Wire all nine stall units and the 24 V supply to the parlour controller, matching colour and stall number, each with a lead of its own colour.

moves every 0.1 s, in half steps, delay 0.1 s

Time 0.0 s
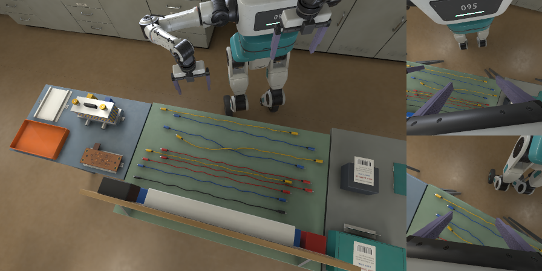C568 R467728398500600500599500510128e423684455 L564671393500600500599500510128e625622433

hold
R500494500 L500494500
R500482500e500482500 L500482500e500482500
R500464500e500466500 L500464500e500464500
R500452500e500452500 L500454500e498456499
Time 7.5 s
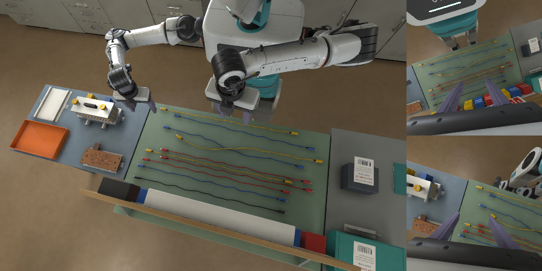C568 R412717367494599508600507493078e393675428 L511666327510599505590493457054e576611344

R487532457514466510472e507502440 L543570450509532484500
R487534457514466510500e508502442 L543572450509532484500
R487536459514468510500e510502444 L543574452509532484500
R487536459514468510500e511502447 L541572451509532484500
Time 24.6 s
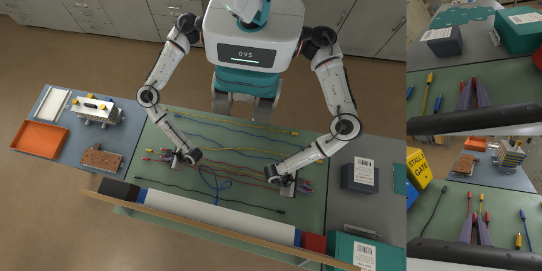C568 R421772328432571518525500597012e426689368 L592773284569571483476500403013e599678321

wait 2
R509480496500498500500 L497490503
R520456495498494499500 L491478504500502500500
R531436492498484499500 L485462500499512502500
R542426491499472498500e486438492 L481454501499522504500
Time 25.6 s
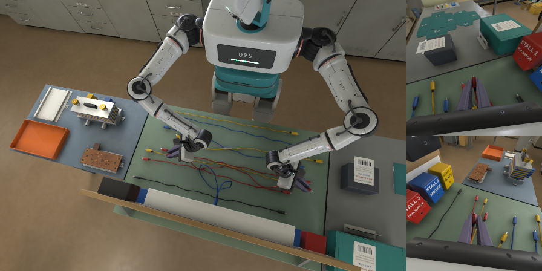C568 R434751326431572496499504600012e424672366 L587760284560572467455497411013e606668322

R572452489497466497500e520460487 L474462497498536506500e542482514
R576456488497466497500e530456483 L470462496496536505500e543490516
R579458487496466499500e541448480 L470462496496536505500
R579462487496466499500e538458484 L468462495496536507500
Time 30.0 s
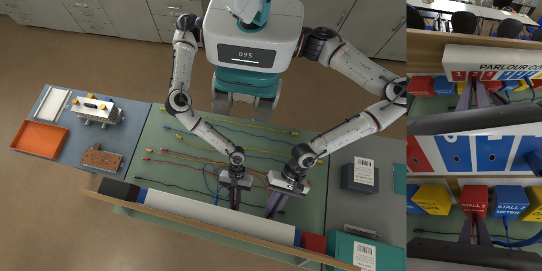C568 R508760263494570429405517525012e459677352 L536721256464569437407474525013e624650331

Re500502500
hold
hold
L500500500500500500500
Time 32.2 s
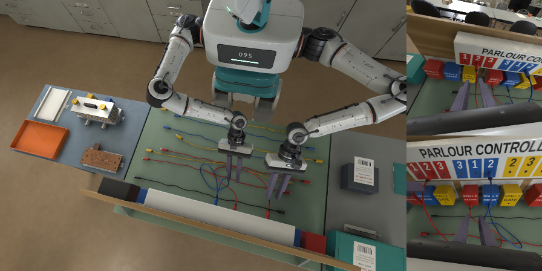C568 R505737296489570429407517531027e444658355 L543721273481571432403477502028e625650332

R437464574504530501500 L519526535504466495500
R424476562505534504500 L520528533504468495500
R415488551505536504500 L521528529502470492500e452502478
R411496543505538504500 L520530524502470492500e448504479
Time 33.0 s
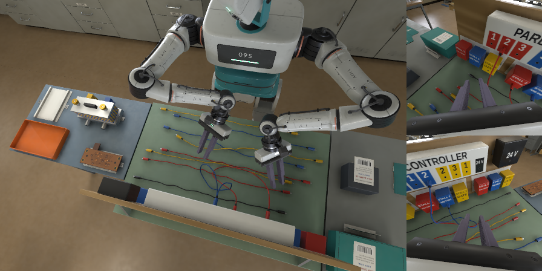C568 R473730318457572446431512571027e432655361 L551733285519573435411485457028e607653323

R410518531503536503500 L517536519504470495500
R409522528505536504500 L518536518504470495500
R412528525505536504500 L516536515504470495500
R414532525503536503500 L516536515504470495500
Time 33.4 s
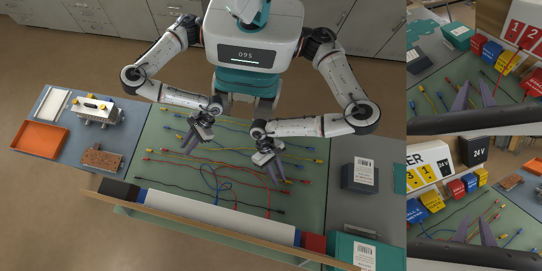C568 R450735326441573465456508589027e421659368 L556742290538574445425490435028e596661320

R412534523503536503500 L516536515503470497500
R413536521504536501500e472514525 L517536513501470496500
R417540520504534501500e488504513 L518538511502470494500e471530498
R417542520503534503500e477524521 L518538511504470495500
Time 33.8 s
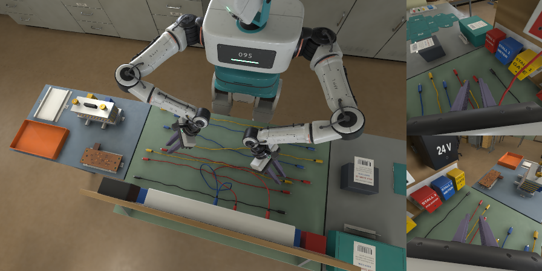C568 R433742330434573482479505598027e416662372 L559749293551573455439494421028e592667320

R420548519503536503500e478538519 L516538509504472495500
R424556520504536501500e488536511 L514540508504472495500e487518502
R433556516503532503500 L513538504503472497500e482534503
R446556514503528503500 L512536503501474496500e486538504
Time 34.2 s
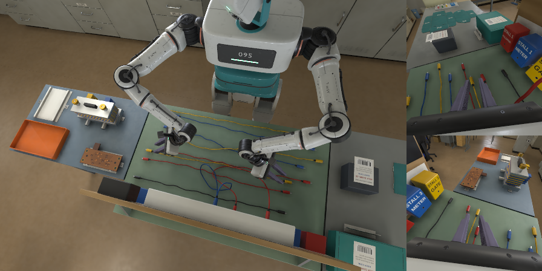C568 R415753335431572504507502600027e412668376 L563758295562572470459498409028e586673320

R464548509502522501500 L510526501501480496500
R480536505500516500500 L505516497501488498500
R491520502 L502510501500494500500
L502504501500498500500
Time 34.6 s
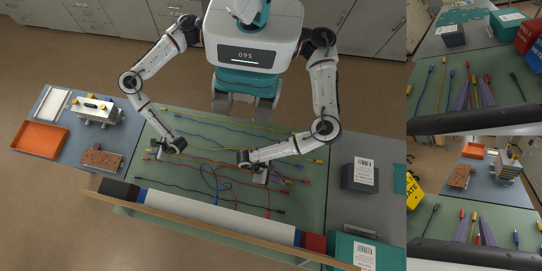C568 R406763337432571518525500597027e413675375 L565764295568571482474500403028e583679320

R502500501500500500500
hold
R500500500
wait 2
L499498498
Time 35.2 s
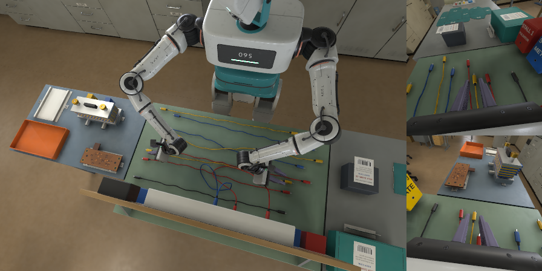C568 R405764337432571518526500597027e414675375 L565764295568571482475500403028e583680320

hold
hold
hold
R489510503 L514508496500500500496
R477522506500502500500 L527518491
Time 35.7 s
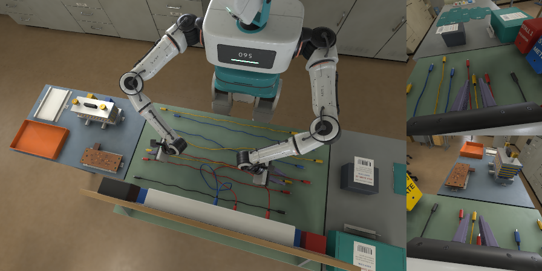C568 R405764337432571518526500597027e413676375 L565764295568571482475500403028e583680320

R477530508 L529526492
R480530505 L524528494
R488528505 L516526496
R495520503 L507520498
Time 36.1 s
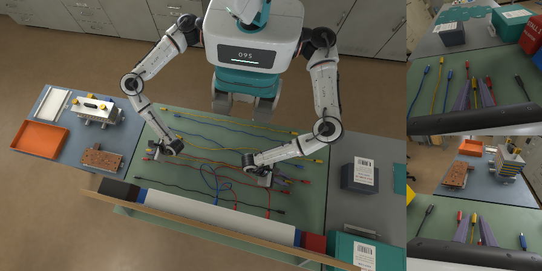C568 R401770338432571519527500596027e413678376 L571769293569571482475500403024e586682321

R500510500500500500500 L500512500
hold
hold
R500500500500500500472 L498502499500500500476
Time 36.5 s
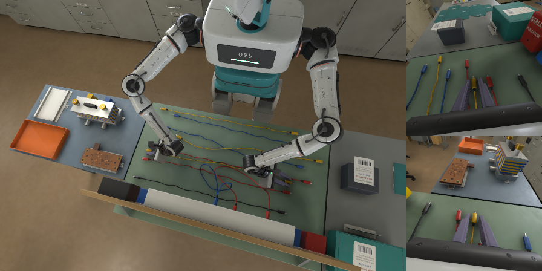C568 R400773339432571519527500596027e414680376 L571772293569570482475500403024e586683321

hold
hold
hold
hold
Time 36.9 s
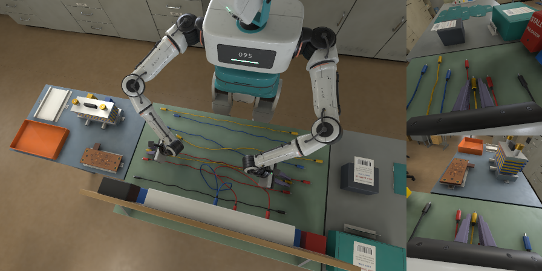C568 R400773339432571519527500596013e413680376 L571772293569570483475501403013e586684321

hold
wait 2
R507482496 L493486502499502502500
R516460494498496499500e494470500 L488468507499504502500
R527442491497484497500 L486450513499514502500
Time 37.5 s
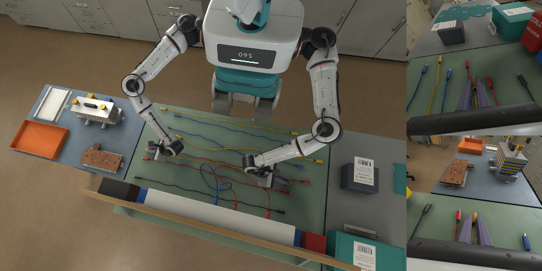C568 R401771338432571519527500596012e413679376 L571771293569570482474500403013e586683321

R539434488493474496500 L482438518499526504500e519450493
R546436484491470495500 L480434519497532503500
R551442481493470496500 L481436517497532503500
R554448480493470496500 L483438516499532502500
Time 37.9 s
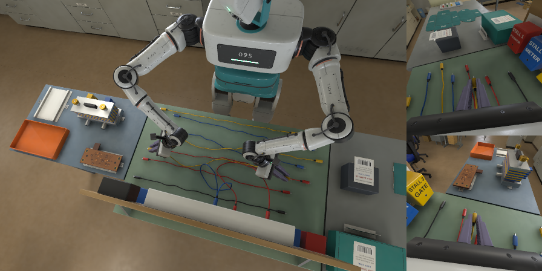C568 R409758336432573503509505599012e409669379 L567758297562572469457498410013e590673320

R557452477493470496500 L483436516499534502500
R561456476493470496500 L484432518499534504500
R565458475491468495500 L485430516497532503500e523446507
R568458474491466495500 L484426512498528501500e512428510
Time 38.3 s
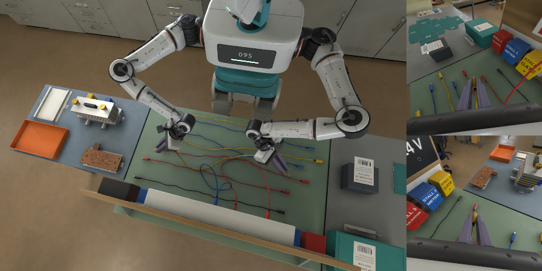C568 R424745330437575480483512598012e409662380 L562741301548573451433494426013e598659321

R570462472491466493500 L485424510499526502500e512422516
R571466470491466493500 L483420508499524502500
R571466470491468495500e511478491 L480420505499522502500
R571468468491468495500e512478489 L463428500499522502500
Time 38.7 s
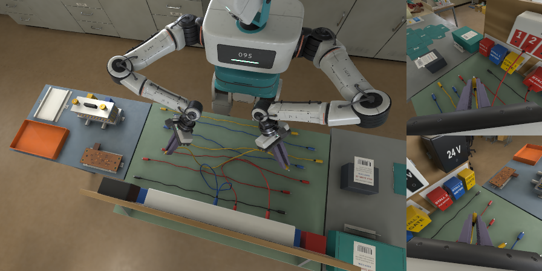C568 R437738325447575462461519590012e410659379 L559726303537573442421492440013e601647323

R571472464491466493500e508484494 L441438494498524501500
R570476460491466493500e509488492 L422454490498526501500
R567478455491466495500e509492492 L410470487499528504500
R563486447491466495500e506496493 L402480485499528504500
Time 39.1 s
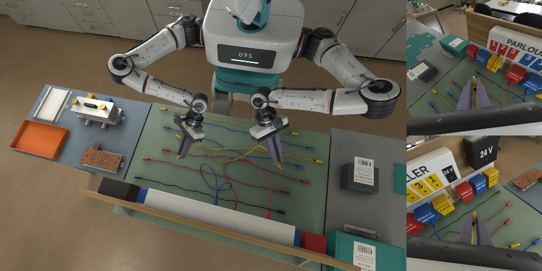C568 R455730315464574443439527574012e413654376 L544711302523573435410490458013e596638325

R555496439490466493500e501502498 L399486484497528503500
R534512433490466493500e490512507 L395492483496530505500
R513528431491466493500 L393498482496532505500
R500542434491468493500 L391502479499532504500e458522494
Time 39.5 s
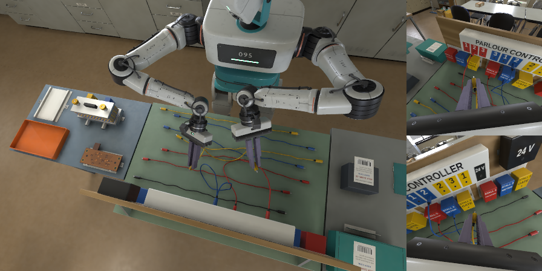C568 R465730303481571432425533556012e413655376 L525709299508572431404488476013e588638325

R494550440491470495500 L392504478499530504500e460528493
R492556448491470495500 L395508474498530506500
R494560457491472495500 L399510469496530505500
R493566465495480496500 L403518460496530505500
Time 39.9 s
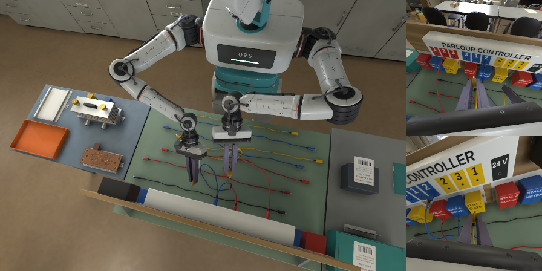C568 R465740290500567425415539535012e410663379 L501709294491571431401486499013e578642324

R494566469497486497500 L409526453498530506500
R497560474 L427532448498526506500
R499552481 L446534447497520503500
R499538487500500500500 L469530456
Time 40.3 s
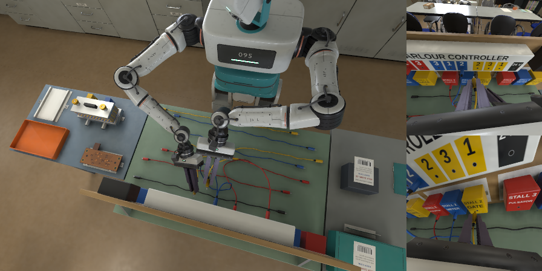C568 R464754282511564424412542523012e410673378 L481715284474570433403483520013e571649323

R500526492 L486522469499504502500
L496512484
R500504500
hold
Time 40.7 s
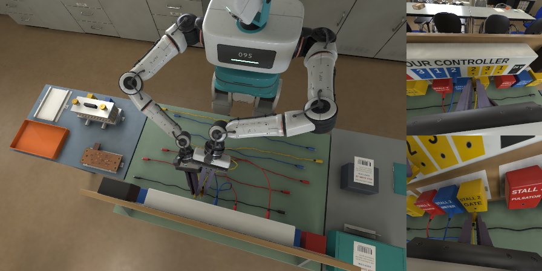C568 R464760280511564424412542523012e412677377 L476719277470569434405483525013e569654322

hold
hold
R498498493 L498502493
R496498484 L496502486
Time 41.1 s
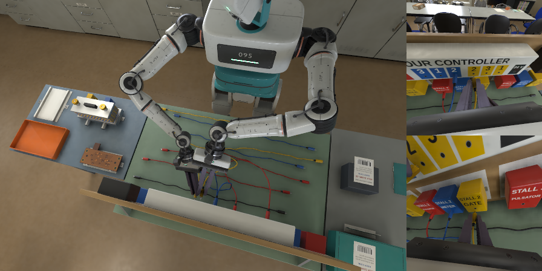C568 R464761280511564424412542523012e412677377 L476719277470569434405482525013e569654322

R495498482 L494500484
R494498484 L495498482
R494498484 L495498482
R492496477 L496498478e493496502
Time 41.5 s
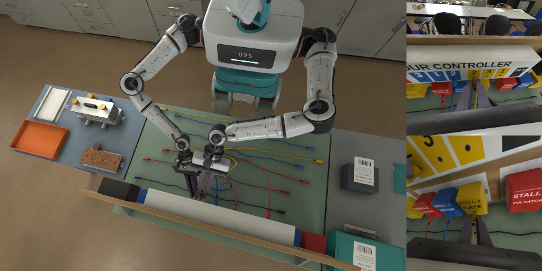C568 R464760277511564424412542523012e414676375 L475720274470569435405483525013e568655322

R490496470 L496496472
R488494468 L494496469
L494496469
hold
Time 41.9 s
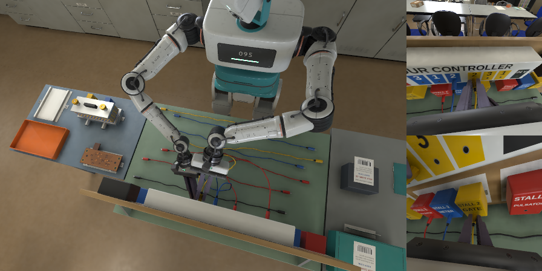C568 R463761275512566426412542523013e415675373 L475720272470571436405483525013e567655323

hold
R495496488 L499498489
R500498500 L502500501
R499498502 L501500502
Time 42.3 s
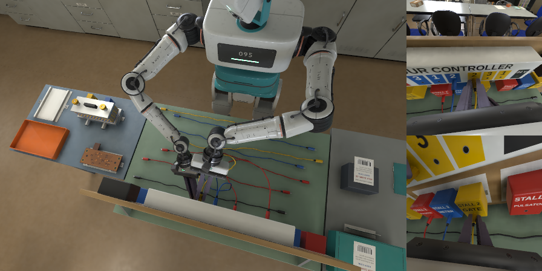C568 R463761275511565425412542523012e415675374 L475720272470571436405483525013e567655323

L502500501
R500498500 L502500501
hold
hold
hold
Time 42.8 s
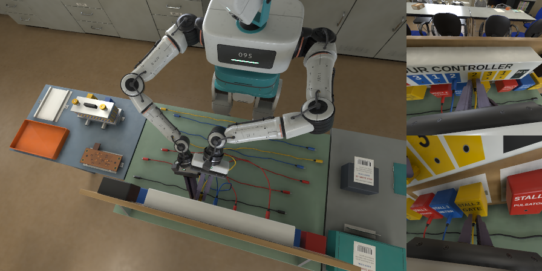C568 R463761275511564424412542523012e414677374 L475720272470569434405482525013e568655322

R499498502498500499510 L502500501500498500510
R499498502500500500508 L501500502500498500508
hold
hold
hold
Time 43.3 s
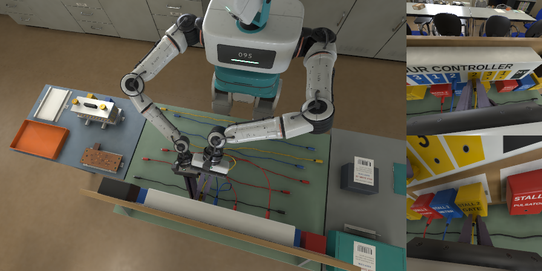C568 R463761275511565424412542523021e414676374 L475720272470569434405482525020e568655323

L500500500
R503498505 L504494507
R504490516 L511484526
R505480526500502500500 L529472546501494498500
